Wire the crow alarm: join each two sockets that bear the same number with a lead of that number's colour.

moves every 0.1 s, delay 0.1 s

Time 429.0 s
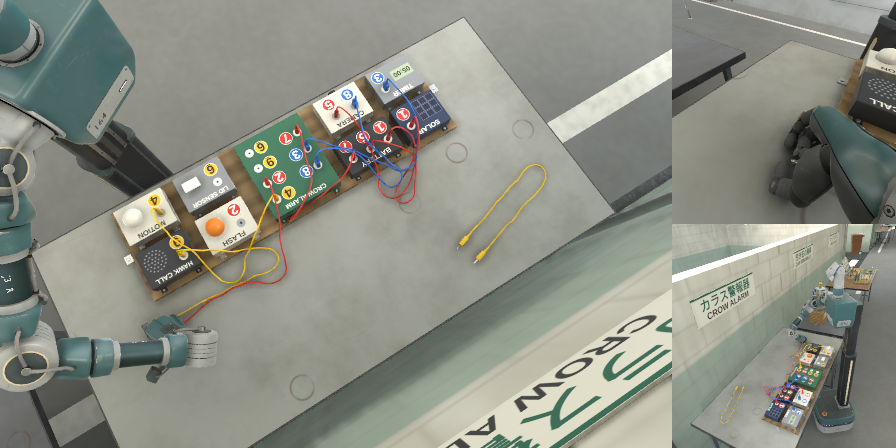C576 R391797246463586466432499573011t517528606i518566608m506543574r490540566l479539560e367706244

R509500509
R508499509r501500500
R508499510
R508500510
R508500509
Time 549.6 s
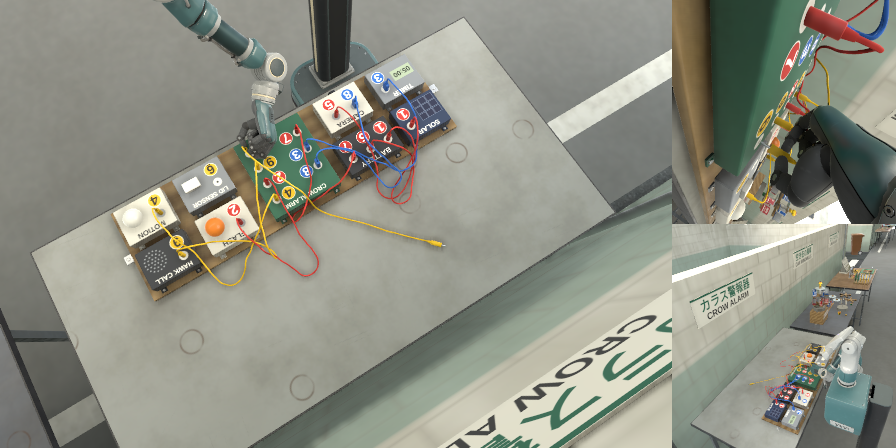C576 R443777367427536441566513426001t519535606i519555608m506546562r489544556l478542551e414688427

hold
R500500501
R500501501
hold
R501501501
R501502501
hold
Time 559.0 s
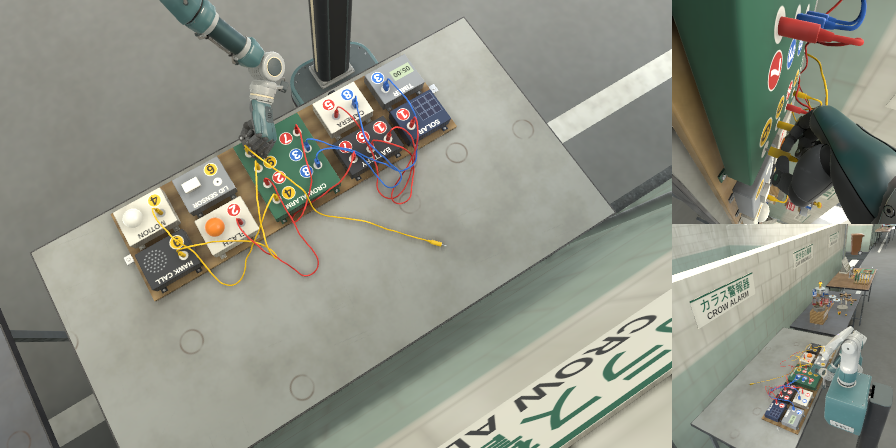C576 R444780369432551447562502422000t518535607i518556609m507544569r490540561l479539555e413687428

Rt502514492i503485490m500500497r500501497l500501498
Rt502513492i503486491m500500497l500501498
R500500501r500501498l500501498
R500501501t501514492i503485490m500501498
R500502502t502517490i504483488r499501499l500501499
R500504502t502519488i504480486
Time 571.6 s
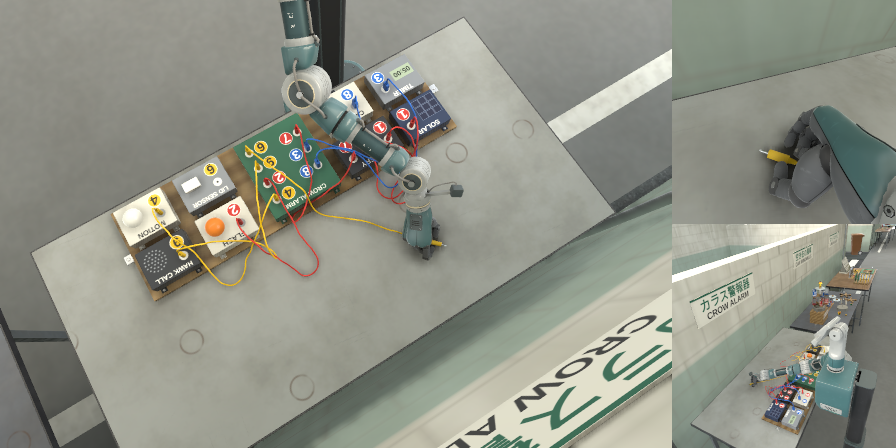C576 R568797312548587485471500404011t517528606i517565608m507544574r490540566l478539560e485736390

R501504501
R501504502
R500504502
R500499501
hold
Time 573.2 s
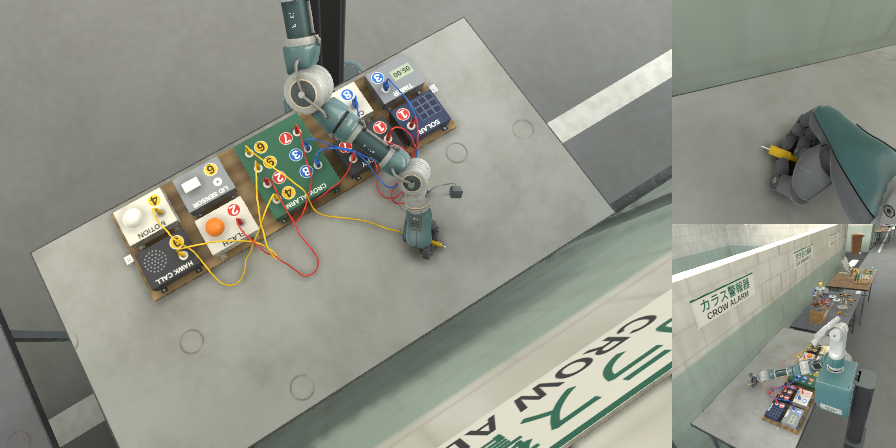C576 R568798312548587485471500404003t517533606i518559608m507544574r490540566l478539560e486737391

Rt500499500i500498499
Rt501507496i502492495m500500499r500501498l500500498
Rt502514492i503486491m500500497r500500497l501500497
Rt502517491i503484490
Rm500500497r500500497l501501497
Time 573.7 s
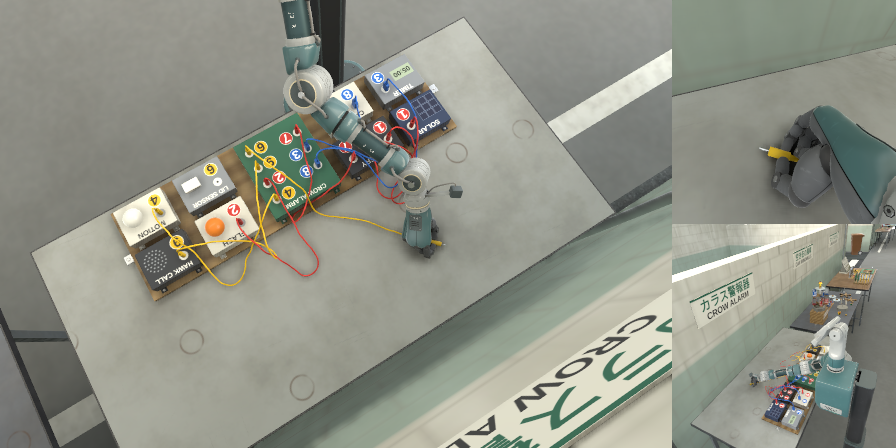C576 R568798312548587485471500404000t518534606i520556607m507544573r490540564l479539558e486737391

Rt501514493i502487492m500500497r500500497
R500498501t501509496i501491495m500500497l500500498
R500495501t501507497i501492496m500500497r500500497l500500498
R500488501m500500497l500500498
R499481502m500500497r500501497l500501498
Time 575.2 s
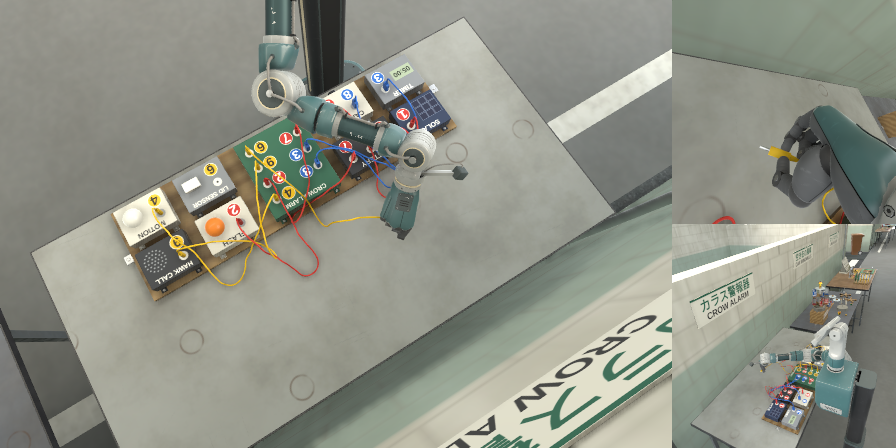C576 R539767320494600500482499402000t517535606i519555608m507545563r490543556l478542551e470722379

R454485515503492520500
R453487515502491519500
R452489515502490518500
R452490515501490517500e463483504
R452492515500490516500
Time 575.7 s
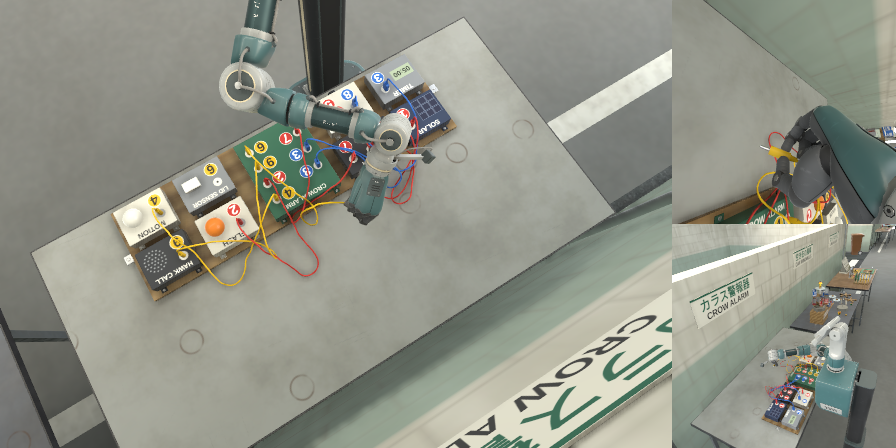C576 R513760326460592500498499400000t517535606i519555608m507545563r490543556l478542551e454715379

R451493515500489516500t502512493i503488492m500500499
R451495516500487515500t502509495i502490494
R451496516499487514500t501507497i501493496
R451498516498486513500
R451499516497485512500
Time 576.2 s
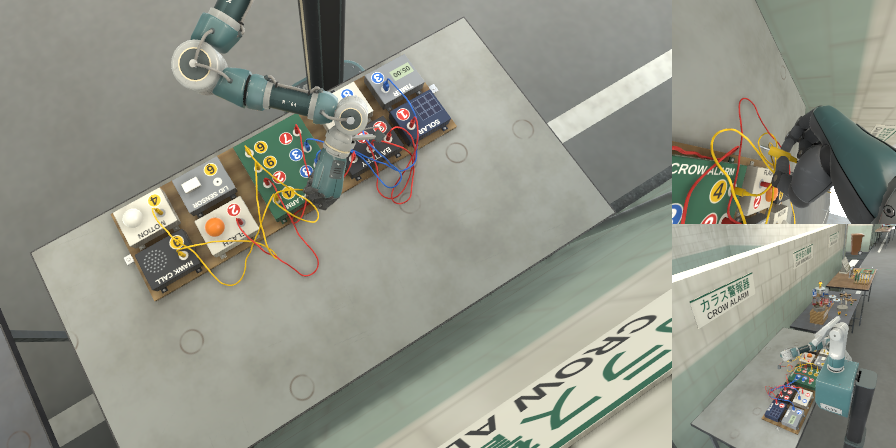C576 R485756333437577487520500402000t518535606i519555608m507545562r490543556l478542551e431706386

R450500516497484510500i502492495
R450502516497484509500
R450504516496483509500t501508496
R451506516496482508500i501491495
R451508516496481506500
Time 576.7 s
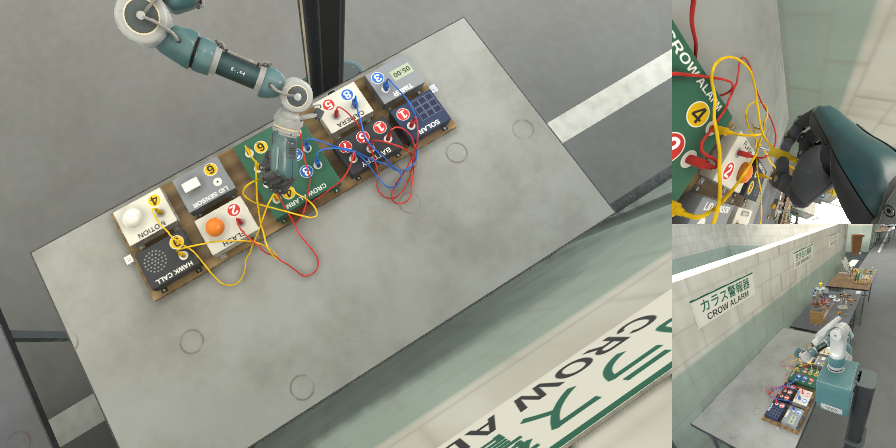C576 R458757340431562462548500412001t517535606i520555608m507545562r490543556l478542551e408688402

R451511515496481505500
R453516515496480504500
R455520515497479504500t502509495i502491494
R462524513498480503500
R472526510498482502500t501510495
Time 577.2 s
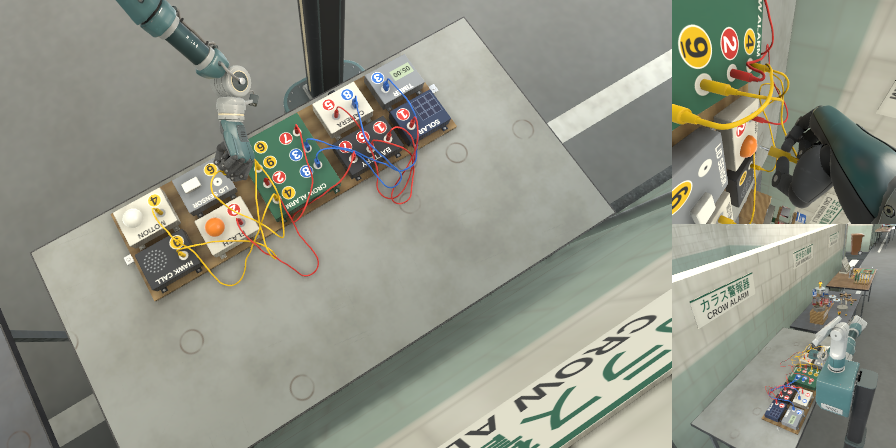C576 R432764346445552435576500435000t517535606i519555608m507545562r490543556l478542551e401667415

R484525506499487501500t501510495
R493520503499492500500
R499513502
hold
R501500501500500500500
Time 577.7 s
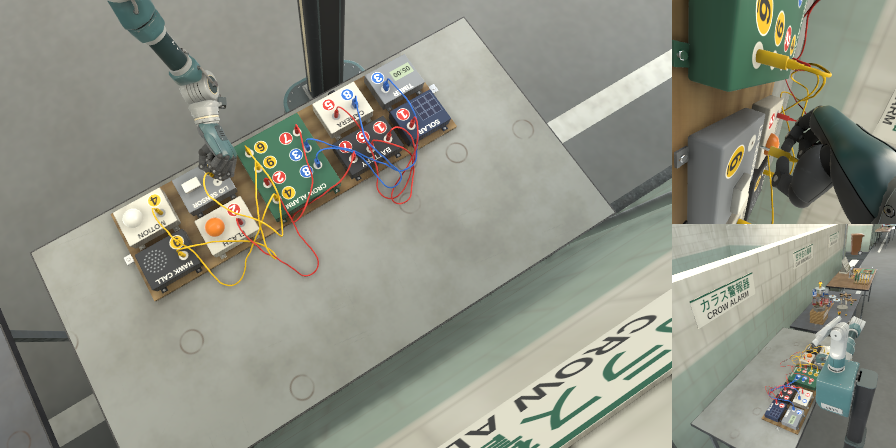C576 R424775348459550424588500452000t518535606i519555608m507545562r490543556l478542551e401671413

hold
Ri502490494
R501501498496500503500t501511494i502489493
R502505497490500506500t501512494
R503505498490500506500
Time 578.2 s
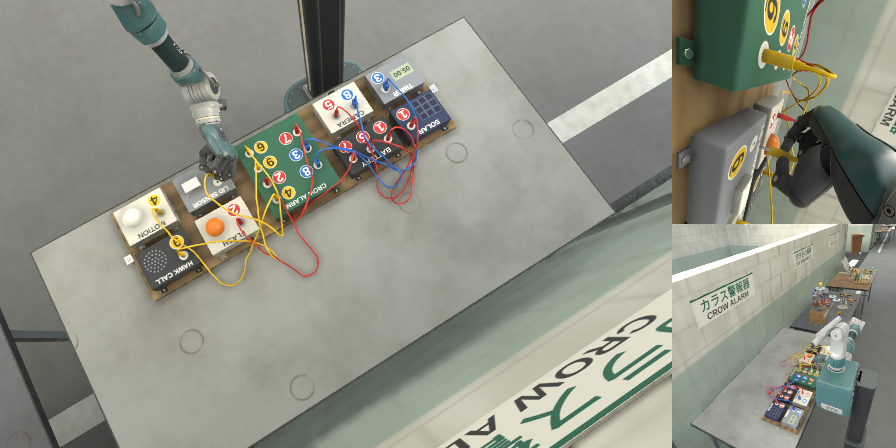C576 R424776348457546422588500452000t517535606i521555608m507545562r490543556l478542551e402672413

R502502500t502509495i499491494
Ri497492495
hold
Rt503509495
hold
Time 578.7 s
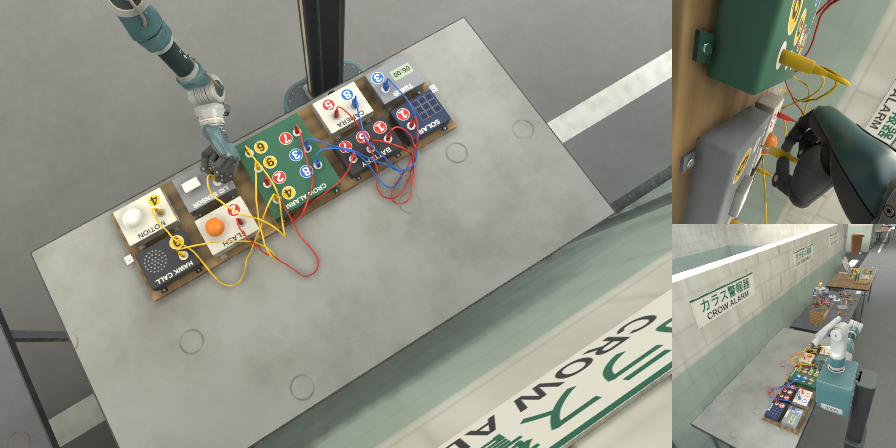C576 R424777347456539419588501452000t517535606i519555608m507545562r490543556l478542551e402677411

hold
hold
R500500501
R500501501
R500501501
R500501501
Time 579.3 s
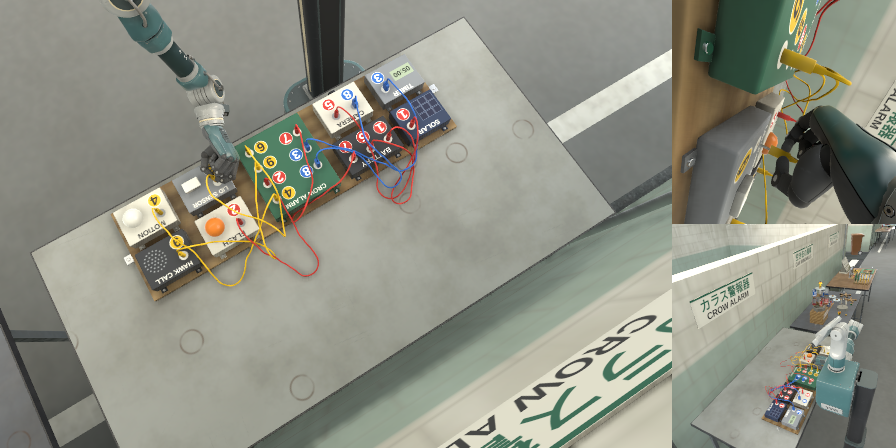C576 R424777347456539419588501452000t518535606i519555608m507545562r490543556l478542551e402677411

R501501501
R501502501
R501502501
hold
hold
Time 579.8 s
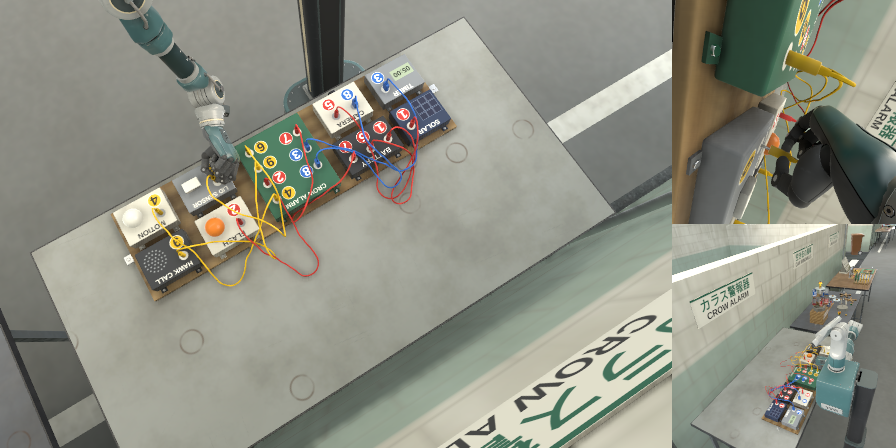C576 R424778347456539419588500452000t518535606i519555608m507545562r490543556l478542551e403678410

R500500501
hold
R501500501
Rt501510495i502490494
R501500501499500500500t501511494i502489493
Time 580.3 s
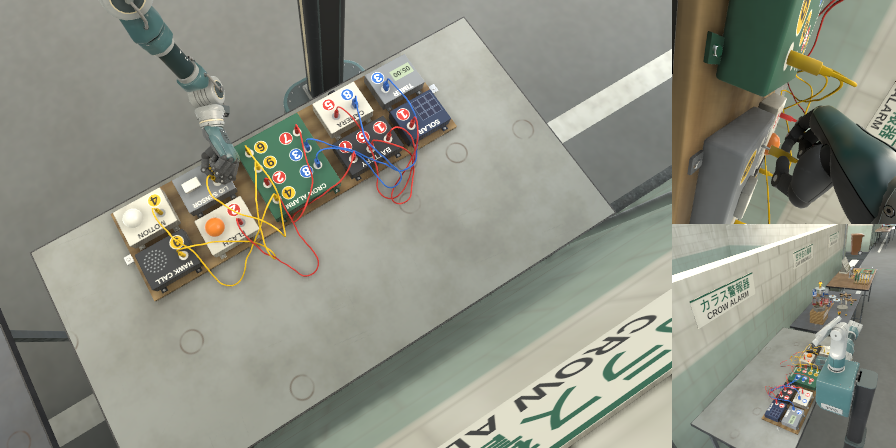C576 R424778347456539419588500452000t518535606i519555608m507545562r490543556l478542551e403678410

R501500502
R502501503498500501500
R501502503t502514493i499486490
R500503503t502516491i498483488
R499504503t504518489i500481485
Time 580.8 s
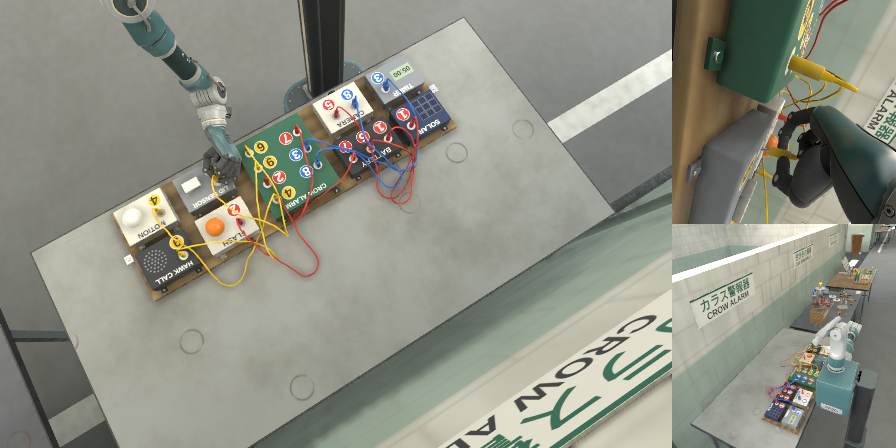C576 R425779347456537418588500452000t517535606i523556609m507545562r490543556l478542551e403680410

R500505502t505520487i503480485
R501506502t506522485i505478483
R501506502t506523484i506478482
R500506501
R501507501
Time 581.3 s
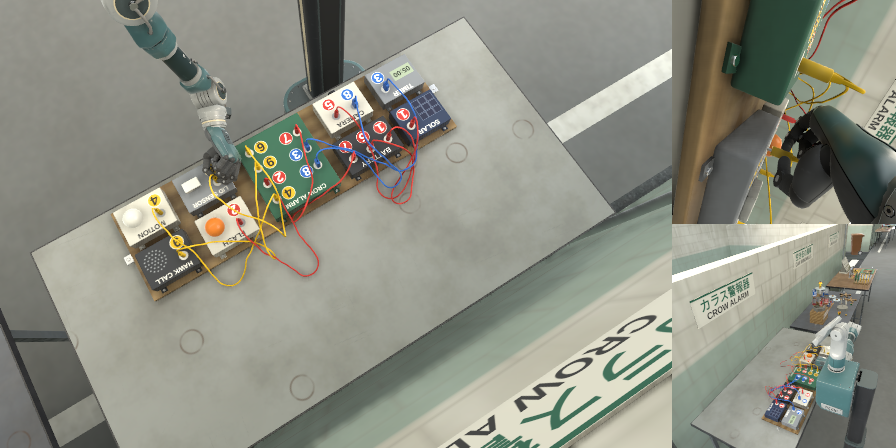C576 R424780348455536418588500452000t516536606i519556608m507545562r490543556l478542551e403681409

R501508502
R501509502
R501510501
R501510501
hold
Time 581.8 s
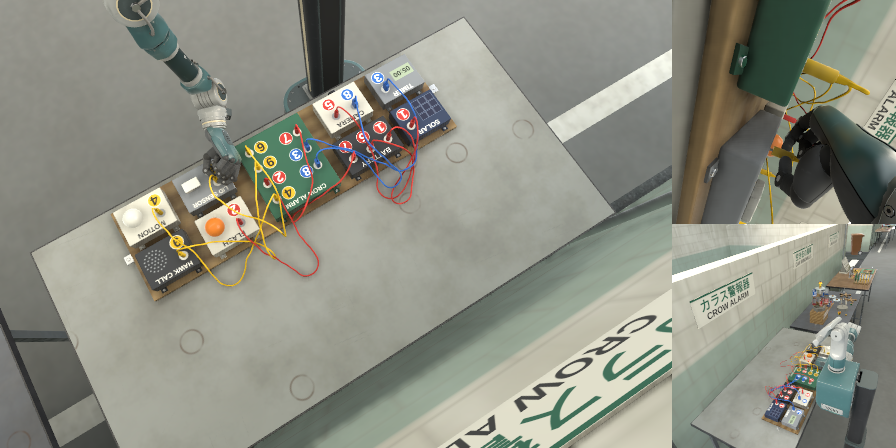C576 R424781348455536418588499452000t515536605i519556608m507545562r490543556l478542551e404683409

hold
hold
R501502501
R501499502t504518489i504482487
R501498501t501506497i501493497
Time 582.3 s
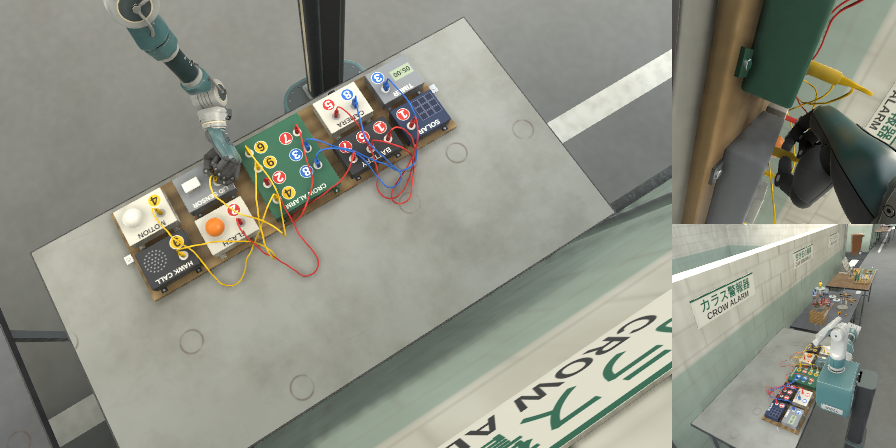C576 R424782348455537418588500452000t515536605i519556608m507545562r490543556l478542551e404683409

Rt499500500i500501500
Rt500498500
Rt500498500i500502500
Rt500497500
Rt500494501i499506499m500499502r500499501l500499501
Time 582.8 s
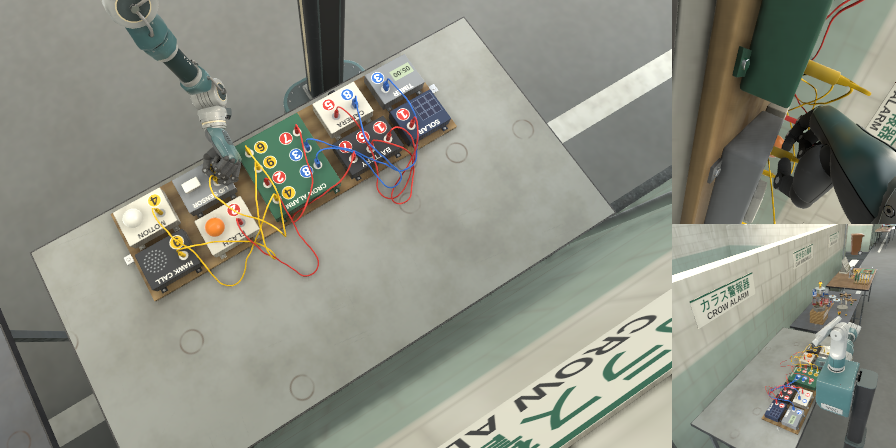C576 R424782348455537418588500452003t515534606i518558608m507545562r490543556l478542551e403682409

Rt501494502i499507499m500499506r500499502
Rt502497500i499505499m500499509r500498506l500499504
Rt502501500m500500508r500499504l501499504
R502499503i500499500m499500506r500497504l501499506
R507495511r500499505
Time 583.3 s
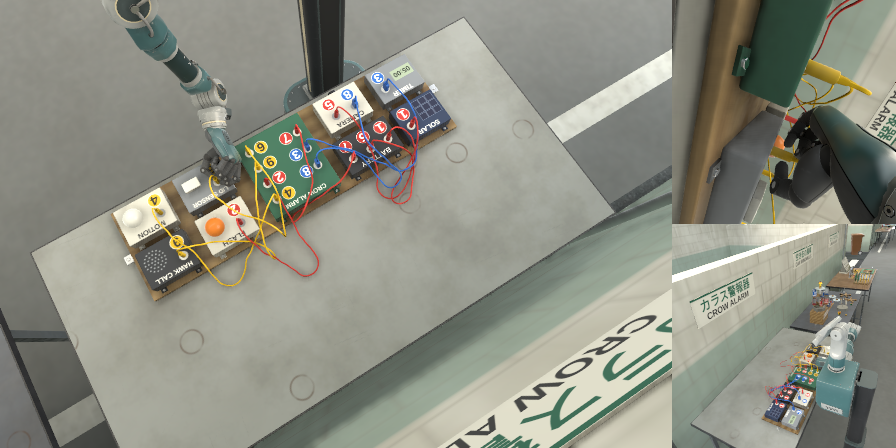C576 R424782348455537418588500452010t517529607i518564607m507544571r490541561l478540555e403682409

R510489518t500497500i499503500l500499504
R508476516502502499500m500500501l500500502
R503463508505506497500t500497500r500500502e493463516
R500454503508510494500t500494500i500505500r500500501e492451525
R497450503511513492500t500497500i500503500e494447533
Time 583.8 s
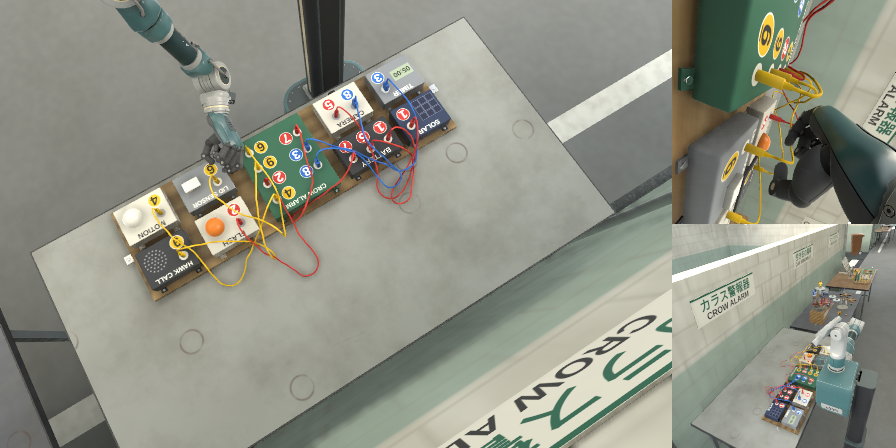C576 R427770353452542423585500447014t517527607i517567608m506543574r490540566l478539559e402673413

R495449503512514491500t499492500i499507500
R494450504512514490500t500498500i500502500
R491452507512514489500t499493500i499507500
R488455509511514488500t500498500i500502500
R485464511509513489500t499493503i499507503
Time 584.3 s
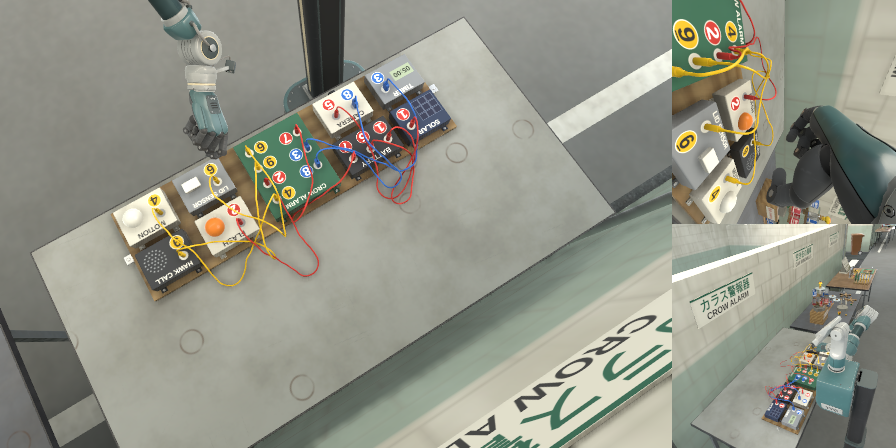C576 R422745357445566449569501427025t516519607i517575608m506543574r490540566l478539559e402644431

R483477511507510491500t500497503i500502500
R486494508504507495500t499493507i499507507
R491507505502504498500t499494507i499506507
R497509502t499495505
hold
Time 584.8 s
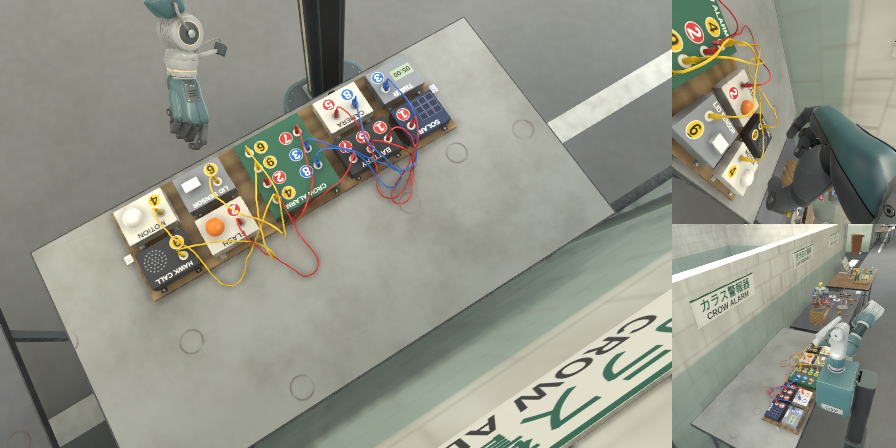C576 R416739361447577463558501418038t515510614i515584615m506543574r490540566l478539559e407632441

hold
hold
hold
hold
R501500499
hold
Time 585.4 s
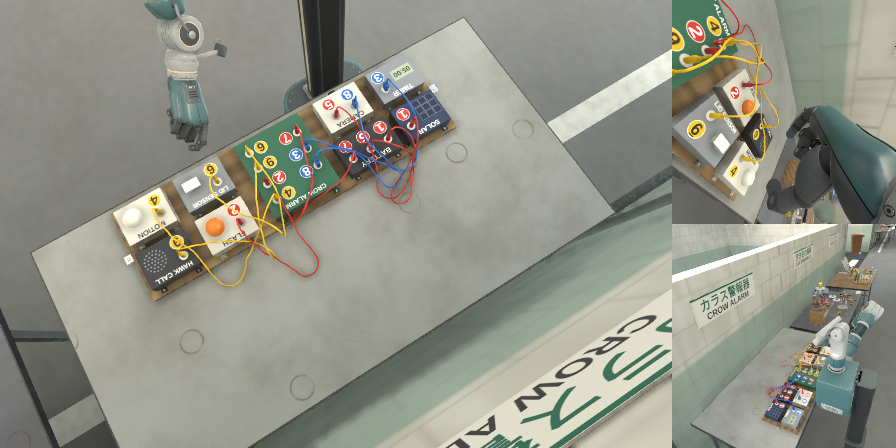C576 R416740361447576463558501418040t515509615i515585616m506543574r490540566l478539559e406633441

R501500500
hold
hold
hold
hold
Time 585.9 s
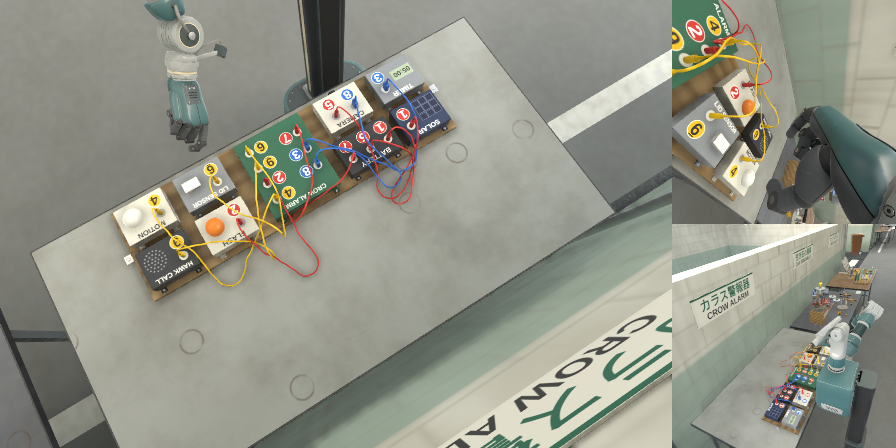C576 R416740361447576463558501418040t515509615i515585616m506543574r490540566l478539559e406633440

hold
hold
hold
hold
hold
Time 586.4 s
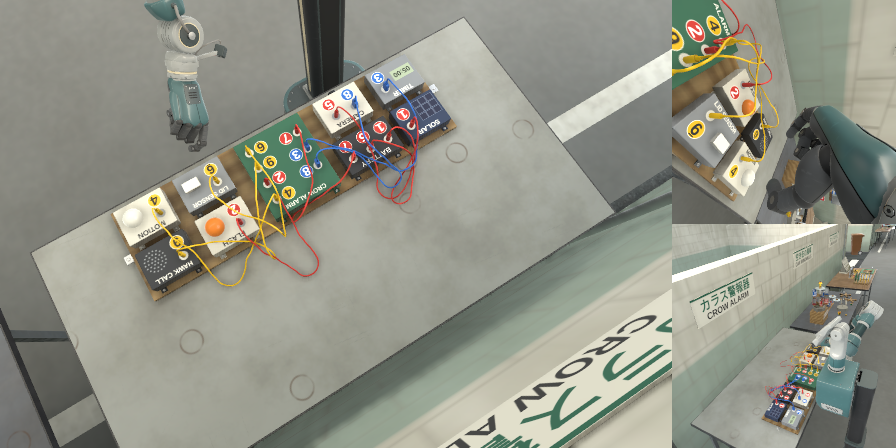C576 R416740361447576463558501418040t515509615i515585616m506543574r490540566l478539559e406633440

done
